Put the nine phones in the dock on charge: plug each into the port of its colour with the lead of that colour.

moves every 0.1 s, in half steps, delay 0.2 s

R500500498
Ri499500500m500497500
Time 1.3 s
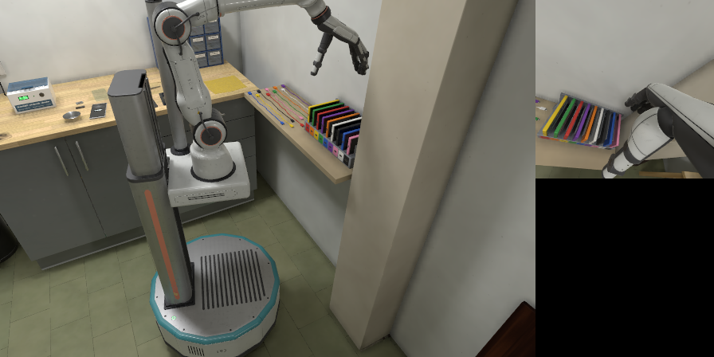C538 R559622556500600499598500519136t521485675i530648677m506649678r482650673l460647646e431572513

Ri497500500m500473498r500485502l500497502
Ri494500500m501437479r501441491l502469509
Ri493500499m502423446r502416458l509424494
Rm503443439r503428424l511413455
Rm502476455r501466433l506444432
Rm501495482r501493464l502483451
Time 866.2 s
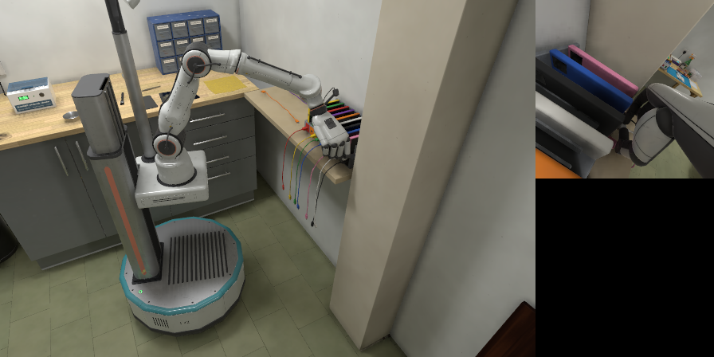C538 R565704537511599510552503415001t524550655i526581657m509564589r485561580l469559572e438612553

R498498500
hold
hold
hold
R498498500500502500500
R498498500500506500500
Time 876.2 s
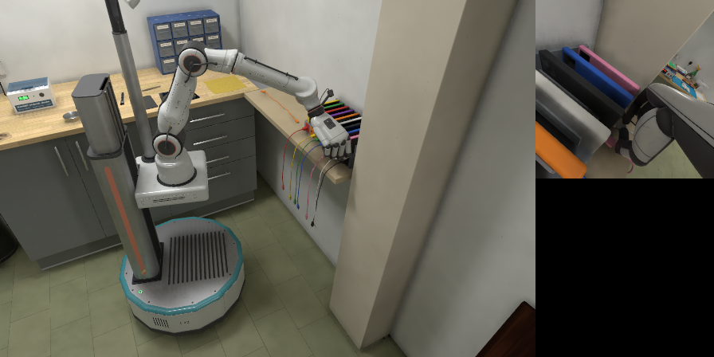C538 R565704537512599508561499421001t524550655i526581657m509564589r485561580l469559572e435611553

hold
hold
hold
R498498498500504500500
R496498498500508500500
hold
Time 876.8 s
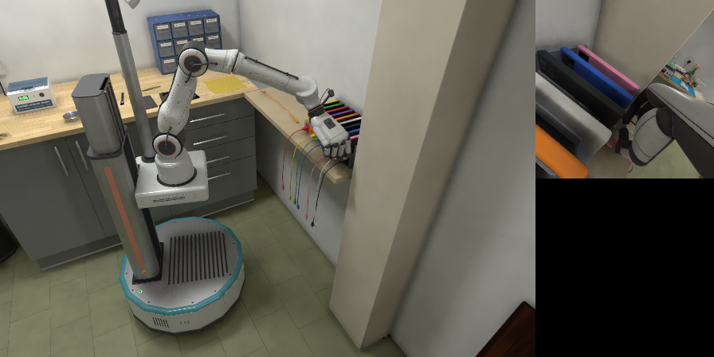C538 R565704537512599507560499420001t524550655i526581657m509564589r485561580l469559572e435611553

R498496500
hold
hold
Rt502508496
hold
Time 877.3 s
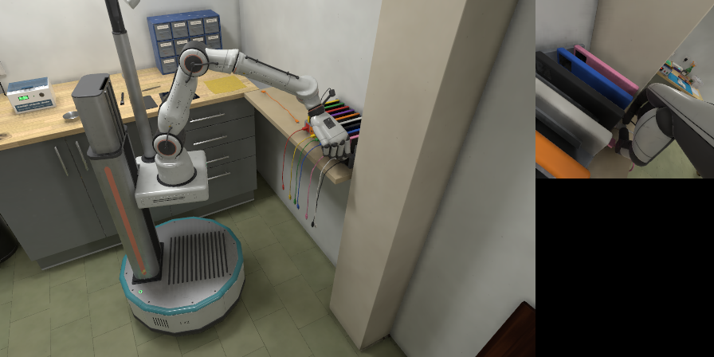C538 R565704537512599507557499418001t524550655i526581657m509564589r485561580l469559572e436611553

hold
R498498500500504500500
R498498500500508500500
hold
hold
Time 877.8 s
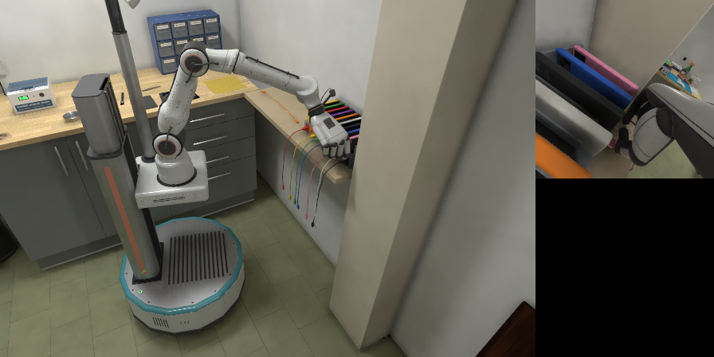C538 R565704537512599507555499417001t525550655i526581657m509564589r485561580l469559572e436611553

hold
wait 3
R498500500
hold
hold
hold
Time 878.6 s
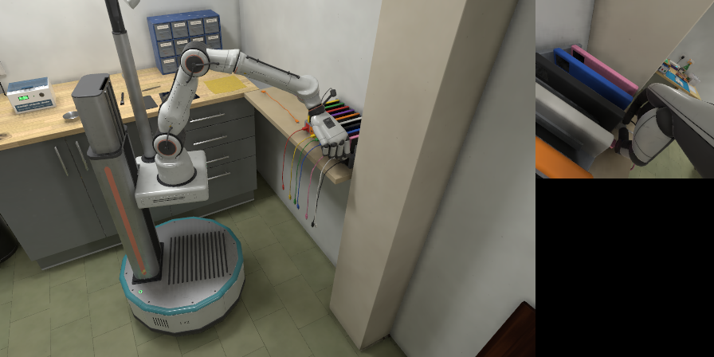C538 R565704537512599507554499416001t525550655i526581657m509564589r485561580l469559572e436612553

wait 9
R500498500
hold
hold
hold
hold
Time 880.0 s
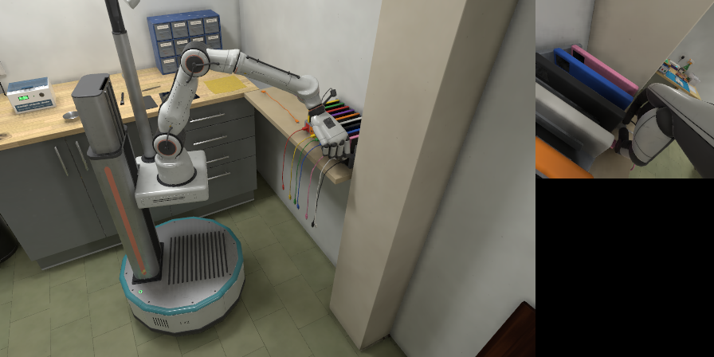C538 R565704537512599507554499416001t524550655i526581657m509564589r485561580l469559572e437612553

hold
hold
hold
R498498500
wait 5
R496498502
hold
R496498502
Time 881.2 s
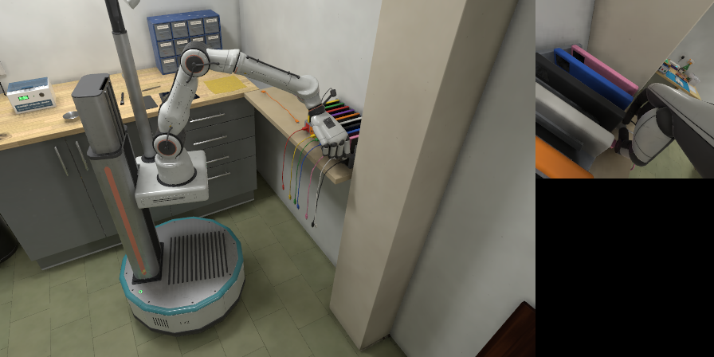C538 R565704537512599507554499416001t525550655i526581657m509564589r485561580l469559572e437612553

hold
hold
hold
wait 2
R498496500
hold
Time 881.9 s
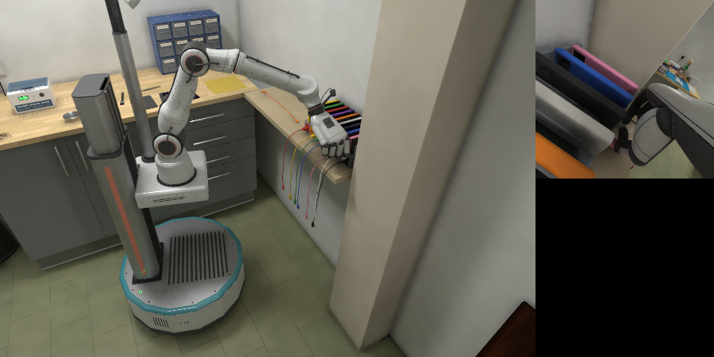C538 R565704538512599507554499416001t525550655i526581657m509564589r485561580l469559572e436611554

hold
hold
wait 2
R498500498
R498502498
R498502500
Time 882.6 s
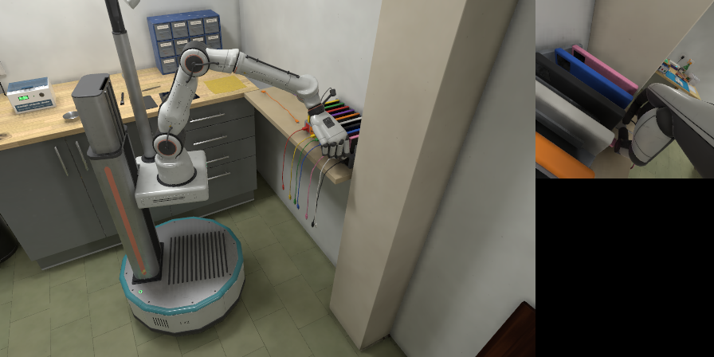C538 R565704538512599507554499416001t525550655i526581657m509564589r485561580l469559572e436611554

R498500500
hold
hold
hold
R498496500
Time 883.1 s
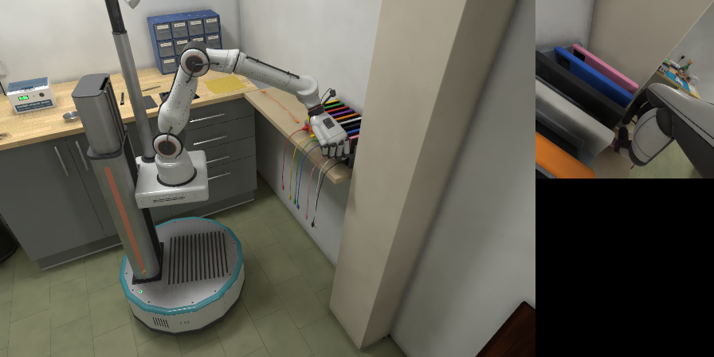C538 R565705538512599507554499416001t525550655i526581657m509564589r485561580l469559572e436611554

R496496502
hold
R498498500
hold
hold
hold
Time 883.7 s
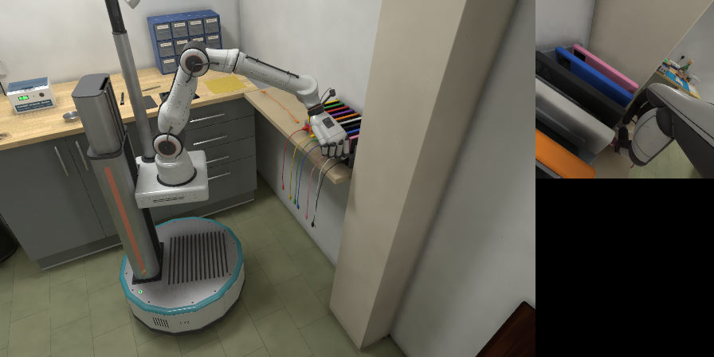C538 R564704538512599507554499416001t525550655i526581657m509564589r485561580l469559572e436611554

R496498498
hold
R496498498
hold
R498498498
hold
R500496498
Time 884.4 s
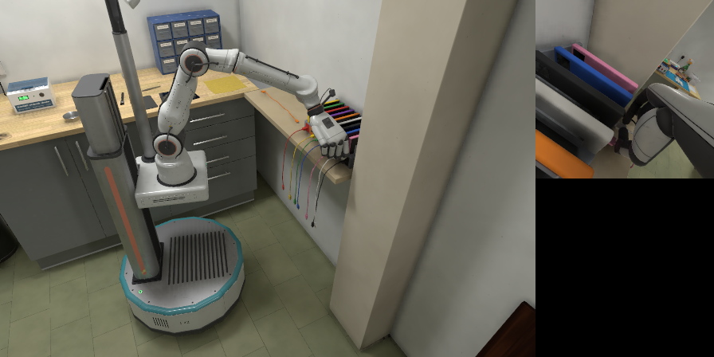C538 R564704538512599507554499416001t525550655i526581657m509564589r485561580l469559572e436611554

hold
hold
hold
R500498500
hold
hold
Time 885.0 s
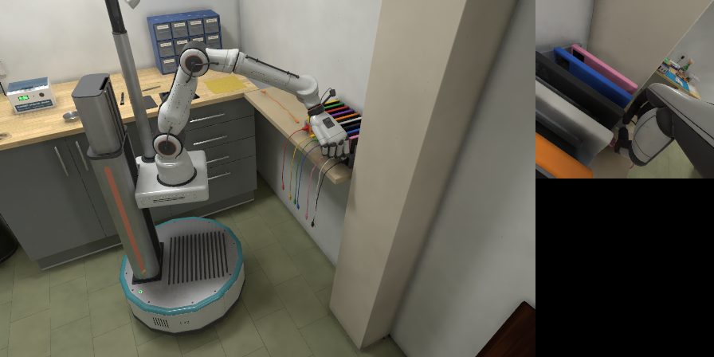C538 R564704537512599507554499416001t525550655i526581657m509564589r485561580l469559572e436611553

hold
Rt499508496
hold
hold
hold
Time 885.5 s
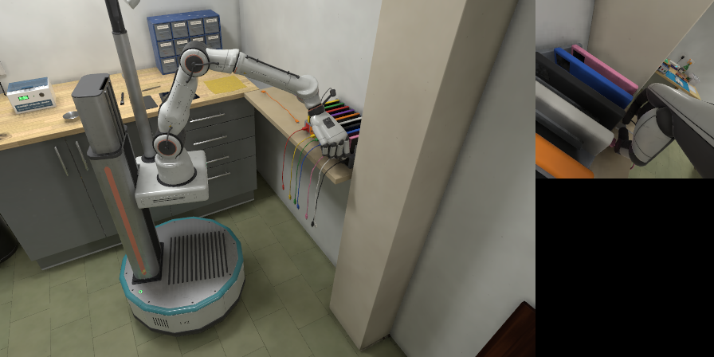C538 R565704537512599507554499416001t525550655i526581657m509564589r485561580l469559572e436611554

hold
R500498500
hold
hold
hold
